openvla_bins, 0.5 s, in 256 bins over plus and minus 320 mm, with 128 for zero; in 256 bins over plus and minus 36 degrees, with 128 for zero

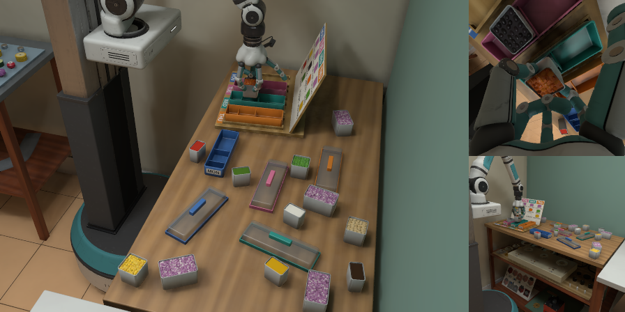R 55 -246 1627, -2 77 64, -16 63 -76, 49, tips 0 -37 147, 110 -36 130, 17 25 147, -18 25 147, 20 6 93. Base. Camera 954, 2 -77 -64

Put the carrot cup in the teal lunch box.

127 133 132 128 130 130 55 128 128 128 128 128 128 128 128 128 128 128 128 128 128 128 128 128 128
